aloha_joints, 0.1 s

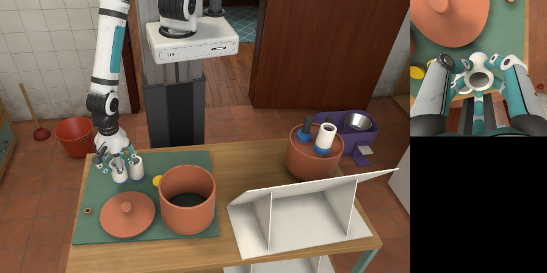R joints 37 43 107 0 31 134, 469 -302 115, 0 0 -100, -99 -16 0, 42, tips 0 -28 146, 28 -9 146, 17 24 146, -17 23 146, -27 -7 146. Torso joints 855. Base. Camera 1265 -246 922, -71 21 -67, 28 96 1
[0.637, 0.745, 1.862, 0.001, 0.535, 2.345, 0.26, 0.000, -0.028, 0.146, 0.028, -0.009, 0.146, 0.017, 0.024, 0.146, -0.017, 0.023, 0.146, -0.027, -0.007, 0.146, 0.855, 0.000, 0.000, 0.000]

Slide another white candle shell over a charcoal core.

[0.633, 0.685, 1.883, 0.002, 0.575, 2.349, 0.17, 0.000, 0.005, 0.123, -0.016, 0.005, 0.111, -0.009, -0.013, 0.111, 0.010, -0.014, 0.112, 0.015, 0.003, 0.113, 0.855, 0.000, 0.000, 0.000]
